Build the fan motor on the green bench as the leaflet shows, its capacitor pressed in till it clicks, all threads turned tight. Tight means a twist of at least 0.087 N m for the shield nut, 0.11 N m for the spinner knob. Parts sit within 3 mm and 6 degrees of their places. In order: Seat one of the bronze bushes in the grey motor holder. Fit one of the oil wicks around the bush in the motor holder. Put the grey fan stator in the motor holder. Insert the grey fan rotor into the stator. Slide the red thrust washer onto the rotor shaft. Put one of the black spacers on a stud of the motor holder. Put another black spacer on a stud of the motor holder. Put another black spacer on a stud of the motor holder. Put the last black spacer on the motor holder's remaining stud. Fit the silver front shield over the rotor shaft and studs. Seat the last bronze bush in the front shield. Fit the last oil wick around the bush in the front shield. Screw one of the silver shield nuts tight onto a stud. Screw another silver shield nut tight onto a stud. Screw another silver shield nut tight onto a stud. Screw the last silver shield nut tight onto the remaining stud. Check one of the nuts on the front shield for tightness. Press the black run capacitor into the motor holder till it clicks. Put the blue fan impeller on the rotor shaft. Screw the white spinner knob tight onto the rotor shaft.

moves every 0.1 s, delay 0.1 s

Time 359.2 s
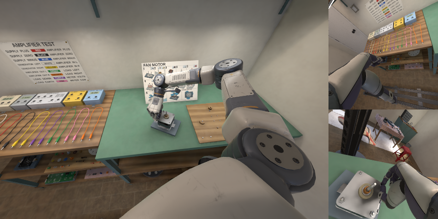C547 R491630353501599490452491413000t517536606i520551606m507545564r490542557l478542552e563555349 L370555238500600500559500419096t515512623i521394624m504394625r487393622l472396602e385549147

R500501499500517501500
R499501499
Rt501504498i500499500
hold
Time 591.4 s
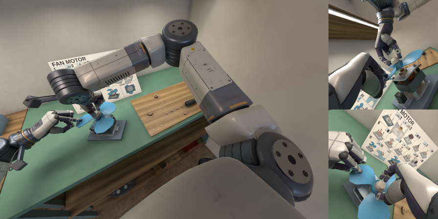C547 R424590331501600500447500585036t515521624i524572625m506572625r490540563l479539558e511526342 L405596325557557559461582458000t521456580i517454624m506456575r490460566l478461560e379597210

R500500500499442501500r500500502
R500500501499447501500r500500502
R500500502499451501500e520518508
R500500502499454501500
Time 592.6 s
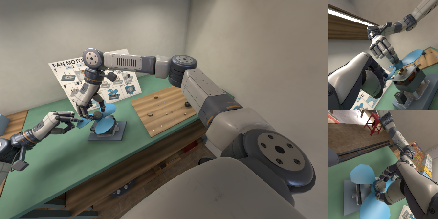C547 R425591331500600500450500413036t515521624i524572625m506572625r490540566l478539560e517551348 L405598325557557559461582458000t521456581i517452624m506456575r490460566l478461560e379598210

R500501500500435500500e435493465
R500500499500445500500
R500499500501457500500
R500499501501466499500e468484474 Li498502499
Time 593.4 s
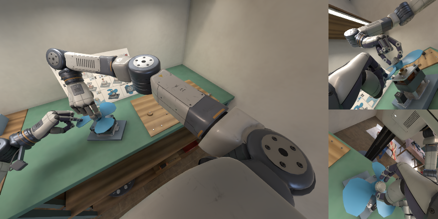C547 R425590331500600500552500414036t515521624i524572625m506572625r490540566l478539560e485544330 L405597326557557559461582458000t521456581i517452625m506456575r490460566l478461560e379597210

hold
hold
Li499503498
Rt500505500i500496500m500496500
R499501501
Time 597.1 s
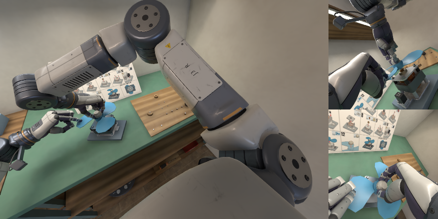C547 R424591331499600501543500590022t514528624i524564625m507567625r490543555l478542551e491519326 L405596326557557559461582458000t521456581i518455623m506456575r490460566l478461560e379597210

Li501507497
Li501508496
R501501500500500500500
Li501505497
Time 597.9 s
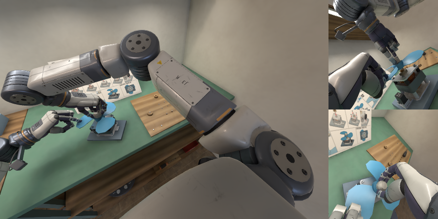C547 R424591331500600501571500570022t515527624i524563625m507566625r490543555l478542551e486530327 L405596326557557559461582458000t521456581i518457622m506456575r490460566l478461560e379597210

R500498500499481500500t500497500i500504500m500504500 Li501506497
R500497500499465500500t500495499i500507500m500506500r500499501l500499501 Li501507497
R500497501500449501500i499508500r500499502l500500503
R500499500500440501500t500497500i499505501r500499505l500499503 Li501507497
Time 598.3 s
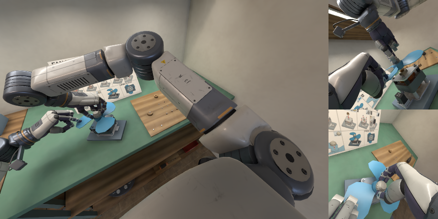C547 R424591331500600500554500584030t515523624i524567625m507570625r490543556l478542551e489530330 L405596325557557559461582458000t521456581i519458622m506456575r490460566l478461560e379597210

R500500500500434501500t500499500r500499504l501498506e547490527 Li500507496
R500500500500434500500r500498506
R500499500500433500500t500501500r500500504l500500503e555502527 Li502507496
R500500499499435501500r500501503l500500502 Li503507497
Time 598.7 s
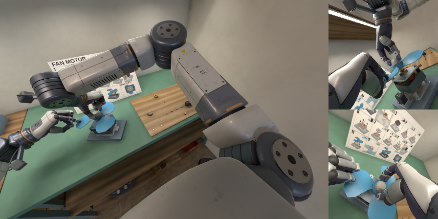C547 R424590331500600500477500597037t515521624i523572626m507573625r490541561l479539557e505526339 L405596325557557559461582458000t521456581i519460621m506456575r490460566l478461560e379597210

R500500500499438501500r500500502e551513521
R500500500499441501500 Li502507497
R500500501500447501500l501500501 Li503507496
R499500501499452501500r500499501 Li501504498
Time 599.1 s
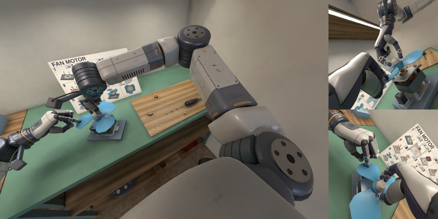C547 R424590331501600500413501549036t515521624i523572626m507573625r490541565l478539559e524531347 L405596325557557559461582458000t521457580i519460621m506456575r490460566l478461560e379597210

R499500501499454501500 Li500503498
R499500501498454501500r500500501e503519504
R500501501499455501500 Li500502499
R499500501499453501500 Li499501499
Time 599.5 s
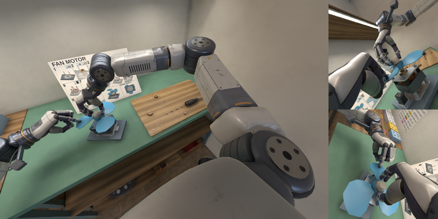C547 R425590331501600500401501490036t515521624i523572626m507573625r490540566l479539559e529538350 L405596325557557559461582458000t521456581i519460621m506456575r490460566l478461560e379597210

R500501501500449500500
R499501501500445500500e465523493
R500501501500441500500
R499500500500436501500
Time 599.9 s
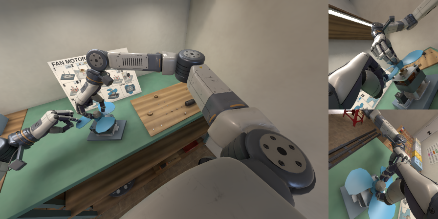C547 R425590331500600500427500432036t515521624i523572626m507573625r490540566l479539560e521548349 L405596325556557559461582458000t521456581i518458622m506456575r490460566l478461560e379597210

R500501500500434500500e435502472
R499501500500435500500 Li500503499
R500501500500446499500
R500501500501457499500 Li500504498
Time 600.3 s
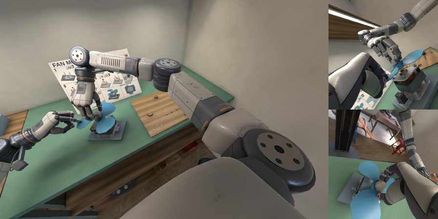C547 R425592331499600500501500400036t515521624i523572626m507573625r490540566l479539560e499551340 L405598325557557559461582458000t521456581i518458622m506456575r490460566l478461560e379598210

R500501501501466500500e469483475
R500500501502475500500e478478481
R499499502502486500500
hold
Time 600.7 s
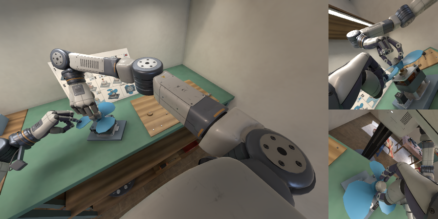C547 R425590331499600499548500412036t515521624i523572626m507573625r490540566l479539560e486545331 L405596325557557559461582458000t521456581i518459621m506456575r490460566l478461560e379597210

hold
hold
hold
Li500504498
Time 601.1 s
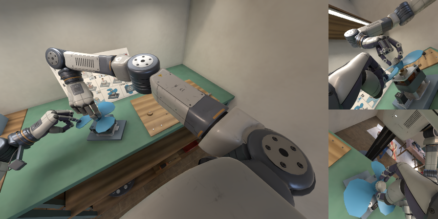C547 R425590331499600500552500414036t515521624i523572626m507573625r490540566l479539560e485544329 L405596325557557559461582458000t521456581i518459621m506456575r490460566l478461560e379597210

R500501500t500504500i500493499m500496500
R501501500500501499500
Rt500504500m500496500
Rt500504500i500496500m500496500 Li501505498
R499501500500503500500t500504500i500496500m500496500
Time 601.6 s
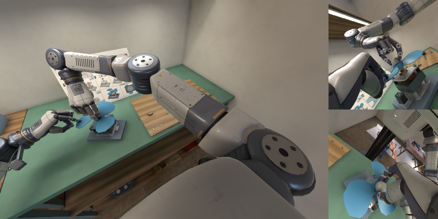C547 R425590331500600500551500414028t515525624i523566625m507569625r490540566l479539560e485544330 L405596325557557559461582458000t521456581i518459621m506456575r490460566l478461560e379597210

R500501500500509500500t500499500m500496500
R500502501500520500500t500504499i500499500m499499500
R500503501500533500500t501512497i499496498m499496498r500500498l500500498e530501524 Li500504498
R499504501500546500500t502520495i499494498m499493497r500500497 Li500503498
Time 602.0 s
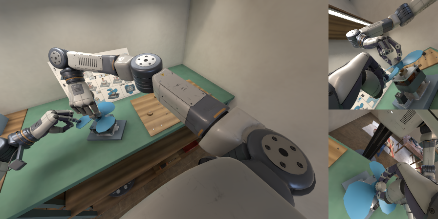C547 R425590331500600500541500409026t514525624i524564625m507566625r490540566l479539560e488544332 L405596326557557559461582458000t521456580i519460622m506456575r490460566l478461560e379597210

R500503500500556500500t503520494i499491497m500492496l500500497e556497535
R500502500500562500500m500491497r500500497 Li500502499
R500502500500564500500i498490497r500500497l501500498e564488527
R499502500499563501500l501501498e558479518
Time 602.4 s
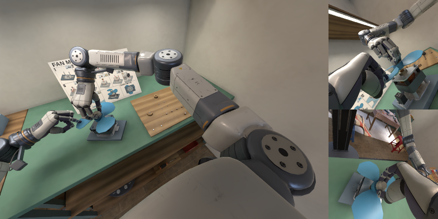C547 R425592331501600501476501403022t515528624i524564625m506567624r490540563l479539557e506544343 L405596325557557559461582458000t521456581i519459621m506456575r490460566l478461560e379597210

R499502500500560501500t502517495r500500497l501501498
R499502501500557501500
R499502500500550501500r500500497l500500498e522454493
R499502501500545501500 Li499502499
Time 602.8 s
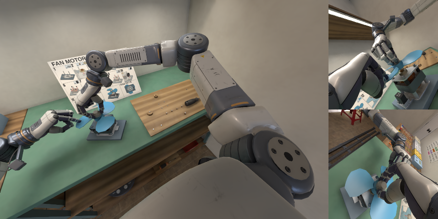C547 R425591331501600501414501449022t515528624i524564625m506566625r491540560l479540554e524533348 L405596325556557559461582458000t521456581i518459622m506456575r490460566l478461560e379597210

R499502500500541500500t502518495r499501498l500500498e494436473
R499502500500539500500
R499502500500538500500 Li499501499
R499502501500538500500r500501499l500501499e469445450
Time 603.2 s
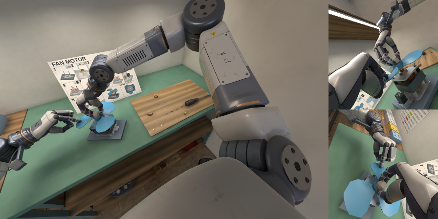C547 R424591331500600500400500502022t515528624i524564625m506566625r490541557l479540552e524511339 L405596325556557559461582458000t521456581i518459622m506456575r490460566l478461560e379597210

R500502501500539499500e472465461
R499502502501541499500e478487480
R499502502501543499500r500502499e482505497
R499503502501549500500e479519506 Li500503499
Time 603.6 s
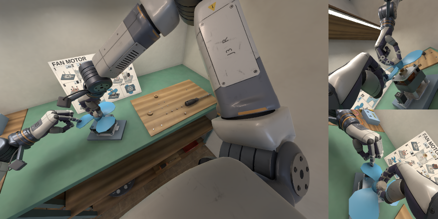C547 R425591331500600499413500549022t515528624i524564625m506566625r490542557l478541551e515497326 L405596326557557559461582458000t521456581i518457622m506456575r490460566l478461560e379597210

R500502502500556500500e472530510
R500502501500562499500e465542512 Li500504498
R500502501500563498500e459542505
R501503501500564498500
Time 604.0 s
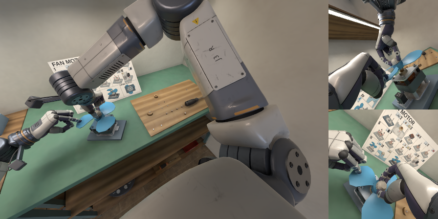C547 R424591331499600500465500594022t515528624i524564625m506566625r490543556l478541551e506506329 L405596326557557559461582458000t521456581i518458622m506456575r490460566l478461560e379597210

R501502500500563498500e456532487
R501502499500560498500e462542493 Li500504498
R501502500499555498500e470553501
R502503501499538499500e481542503 Li500504498
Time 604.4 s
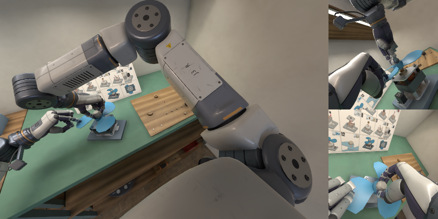C547 R424591332499600501543500590022t515527624i524564625m506566624r490543556l478541551e491519327 L405596326557557559461582458000t521456581i518458622m506456575r490460566l478461560e379597210

R502503500499519499500 Li501505498
R501502499500505499500
R501502499
hold
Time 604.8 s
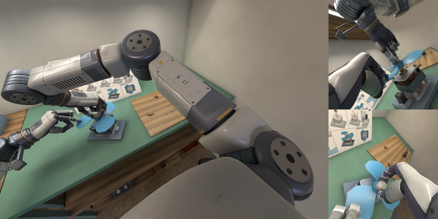C547 R424591332499600501571500571022t515527624i523563625m506565624r490543556l478541551e486530327 L405596326557557559461582458000t521456581i519459622m506456575r490460566l478461560e379597210

Rt501512497i499495499m500496499
R501501500t500502500i500499500m500499500e501506503
R501500500499494499500t500498500i500502500m500502500e504509507 Li500503498
R501499500499481499500t500497500i500504500m500504500
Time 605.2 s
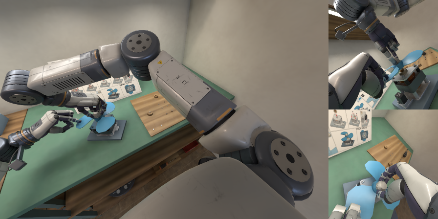C547 R424591332499600501571500571023t515526624i524564625m506566625r490543556l478541551e486530327 L405596326557557559461582458000t521456581i519459622m506456575r490460566l478461560e379597210

R500498500499465499500t500496500i500507500m500506500r500499501l500499501
R500498500499450500500t500496499i500507500m500506500r500499502l500499504
R500499500499441500500t500497500m500503501r500498506l500499503
R501500500499435500500t500499500r500499504l501499506e547490527
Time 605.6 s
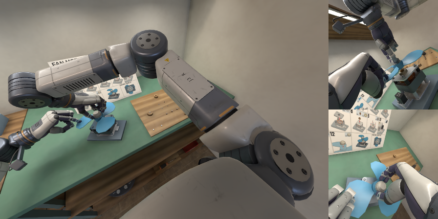C547 R424591331500600500539500592034t515522624i524570625m506571624r490542557l478541552e492530332 L405596325557557559461582458000t521456581i518459621m506456575r490460566l478461560e379597210

R501500500500434501500r500499507
R500499499500434501500t500501500r500499505e555500526
R500499499499436501500r500499503l500500502 Li500504498
R500500500499439500500r500500502e549513520
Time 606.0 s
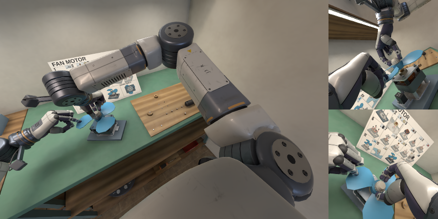C547 R424591331500600500456500590036t515521624i524572625m506572625r490541564l479540558e511528342 L405596325557557559461582458000t521456581i519459621m506456575r490460566l478461560e379597210

R500500501499442501500
R500500501499447501500 Li501504498
R500500501499451501500e523519509
R500500501499454501500
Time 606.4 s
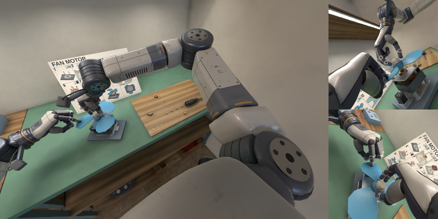C547 R425590331501600500406501534036t515521624i524572625m506572625r490540566l479540559e526533348 L405596325557557559461582458000t521456581i519459621m506456575r490460566l478461560e379597210

R499500501499455501500 Li500505498
R500501502499455501500e495523503
R500501502499453500500
R500501501500449500500 Li500507497
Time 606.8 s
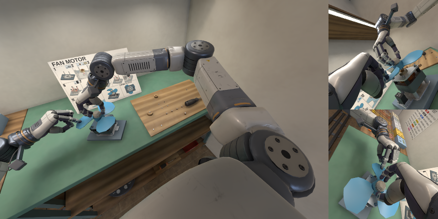C547 R425590331500600500403500476036t515521624i524572625m506572625r490541566l479540559e529541350 L405596326557557559461582458000t521456581i521460621m506456575r490460566l478461560e379597210

R499501500500445500500e465524493
R499501500500439501500 Li500505497
R499501501499437501500e442509480
R500501500500434500500 Li501505497
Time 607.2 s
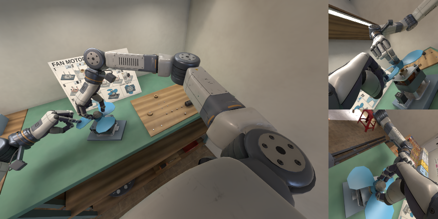C547 R425591331500600501441501419036t515521624i524572625m506572625r490541566l479540559e517550348 L405596325556557559461582458000t521457581i518459622m506456575r490460566l478461560e379597210

R500501500500435500500 Li500504498
R500501500500445499500 Li500503498
R500500500501457499500e458490470
R500500501502466499500e470483475 Li499502499
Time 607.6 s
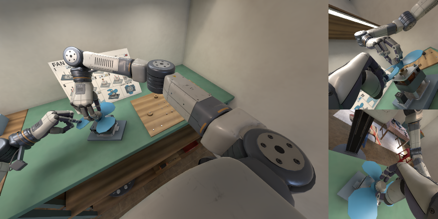C547 R425591331499600499518499402036t515521624i524572625m506572625r490541566l479540559e494551337 L405597325557557559461582458000t521457581i518459622m506456575r490460566l478461560e379597210

R500500501502474500500e478480481 Li498500500
R499499501
hold
Li498500499
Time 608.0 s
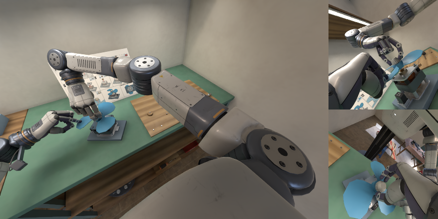C547 R425591331500600500551500414036t515521624i524572625m506572625r490541566l479540559e485545330 L405597326557557559461582458000t521456581i518458622m506456575r490460566l478461560e379597210

hold
Li498500500
hold
Rt500505500i500497501m500495500
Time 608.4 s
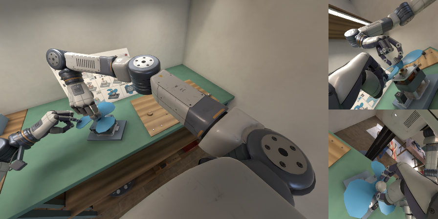C547 R425591331500600500551500414036t515521624i524572625m506572625r490541566l479540559e485545330 L405596325557557559461582458000t521456581i518457622m506456575r490460566l478461560e379597210

R501501501 Li499502499
Ri500496500m500495500 Li498501499
Rt500504500i500494500m500495500
R500501500500503500500t500504500i500494500m500499500
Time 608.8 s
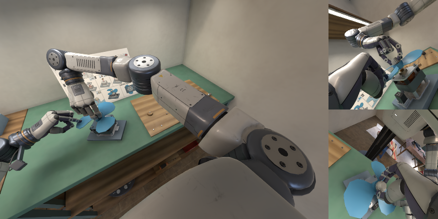C547 R425591331500600500551500414028t515525624i524569626m506568626r490541566l479540559e486545330 L405596325557557559461582458000t521456581i518457623m506456575r490460566l478461560e379597210

R500501500500508500500t500499500i500495500
R500502500500519500500i500494500e515498513 Li499502499
R500503500500533499500t501507498i499496498m500494498r500500499
R500503501500547499500t501516496i499494498m500492497r500500497l500500498 Li499503499
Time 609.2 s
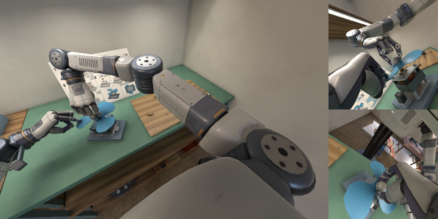C547 R425591331500600501542501409026t515525625i524564626m506567626r490541566l479540559e488545332 L405596325557557559461582458000t521456581i518457622m506456575r490460566l478461560e379597210

R500502501500556500500t502521494i498491496m500489496e556498534
R500501501500562501500t502520494r500500497l501500497
R500501501500564501500m500489496r500500497e563487527
R499501501499563501500t502519495l501501498 Li499501499
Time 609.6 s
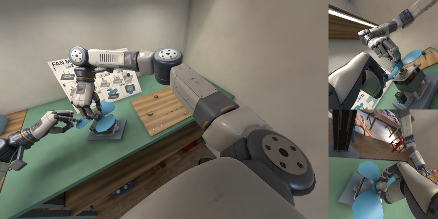C547 R425591331501600501477501403022t515527624i524563625m506566625r490540563l479540557e506543343 L405596325557557559461582458000t521456580i518457623m506456575r490460566l478461560e379597210

R499501501499561501500r500500497l500500498e548471510 Li498501499
R499501500500556501500
R499501500500550501500r499500497l500500498e522451493 Li499502499
R499501500500545501500
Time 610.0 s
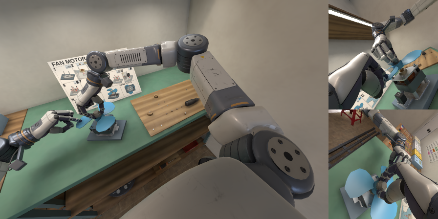C547 R425591331501600500414501449022t515527624i524563625m507566625r491540560l479540555e524533348 L405596325557557559461582458000t521456581i518457623m506456575r490460566l478461560e379597210

R500501501500542500500e496439475
R499501500500539500500m499489496r500501498l500501498
R499501500500538500500e474436454 Li499503499
R500501501500538500500e471446452
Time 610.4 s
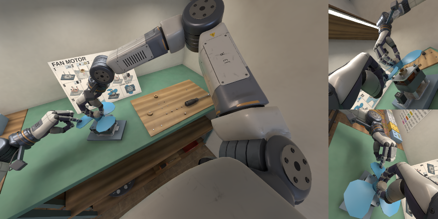C547 R424592331500600500400500502022t515527624i524563625m506566625r490540558l478540553e524512340 L405596326557557559461582458000t521456581i518457623m506456575r490460566l478461560e379597210

R500501501500539500500e474466464
R500501501500540500500t503517495i499492498r500502499l500501499e481489483 Li499501499
R499501502500541500500t503518495i499491498e484506498
R500502502500547500500t503519494e481518506 Li498500499
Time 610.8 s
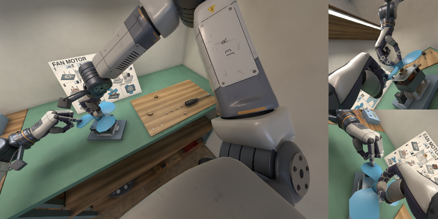C547 R425592331501600500413500549022t514528624i524563625m506566625r490542556l478541551e515498327 L405596326557557559461582458000t521456581i518456623m506456575r490460566l478461560e379597210

R499502501500555500500e473530510 Li499503498
R499502500500561500500i498491497e466541512 Li499503499
R500502501500564499500t501519494e460543506 Li499504499
R501502500499565499500
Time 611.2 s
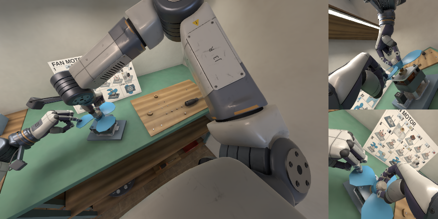C547 R424591331499600501462499592022t515527624i524563625m506566625r490543556l478542551e506507330 L405596326557557559461582458000t521456581i518455623m506456575r490460566l478461560e379597210

R501502500499564499500 Li500506497
R500502499499560499500e462535489 Li499503498
R500502499499555499500e470549498
R501503500499540499500e481544503 Li500504498
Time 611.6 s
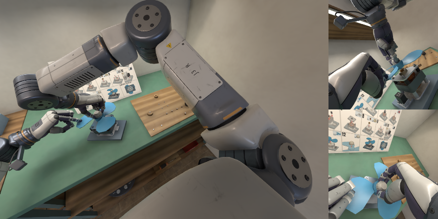C547 R424591332499600501541499591022t514527624i524562625m506565625r490543556l478542551e491519326 L405596326557557559461582458000t521456581i518456623m506456575r490460566l478461560e379597210

hold
R501502499498506500500t504521494i499493498 Li500504498
R501502499498501500500 Li500505498
Li500506498
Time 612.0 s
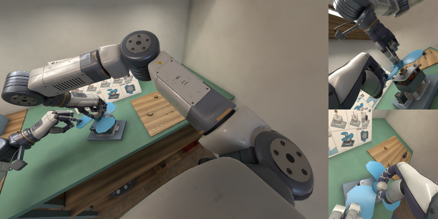C547 R424591332500600502570499571022t513526624i524562625m506565625r490543556l478542551e486530327 L405596326557557559461582458000t521456581i518456623m506456575r490460566l478461560e379597210

Rt502514497i499496499m500494498
R500501499t500503500i500499500m500499500e501504502 Li501507497
R500500499499495500500t500499500i500502500m500502500e503504504 Li500505497
R500499500499483500500t500497500i500504500m500504500
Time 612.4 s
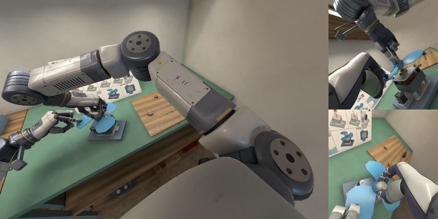C547 R424591332500600501571499571023t514526624i524562625m506565625r490543556l478542551e486530327 L405596326557557559461582458000t521456580i518457623m506456575r490460566l478461560e379597210

R500498500499468500500t500495499i500509500m500507500r500500501l500500501e518485510 Li500503498
R500498500499453501500t500495499i500510500m500508500r500498504l500498503
R501499499499442501500t501497500m500504501r500499503l501497504e538481521 Li500504499
R501500499499437500500t501500500i499503500r500498507l501499503
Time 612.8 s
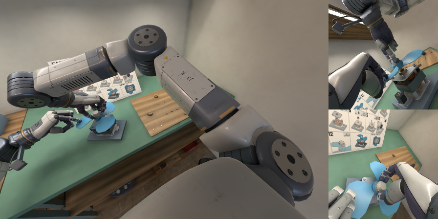C547 R424591332500600500541500591035t514521624i524570625m506572625r490542557l478542552e492527330 L405596325557557559461582458000t521456581i518458622m506456575r490460566l478461560e379597210

R500499500500436500500r500499505l501498503e550493527
R500499500500436501500r500500504l501498503 Li500503498
R500499500499436501500r500500502l501498503e554507526 Li499501499
R501500500499437501500r500500502l500500502
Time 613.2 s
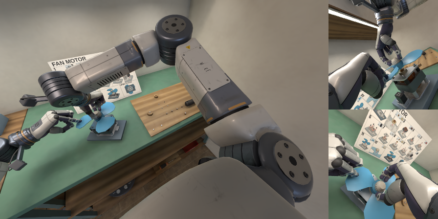C547 R424591331501600500461500592037t515521624i524573625m506573626r490540563l479539556e509524340 L405596325557557559461582458000t521457580i518457623m506456575r490460566l478461560e379597210

R501500501499439501500e544510516 Li498499500
R500500501499445501500r500500502l500501501 Li498498500
R500499502499451501500
R500500501499455501500l500501501e514519508 Li498498500
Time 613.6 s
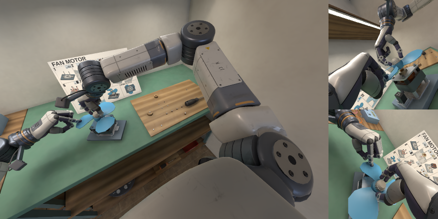C547 R425590331501600501407501537037t515521624i524573625m506573626r490540565l479538558e526528346 L405596325557557559461582458000t521457581i518457623m506456575r490460566l478461560e379597210

R500500502499457501500 Li497497500
R499500501499457501500l500500501e498525505
R500501501499456500500 Li497496501
R500500501499452500500
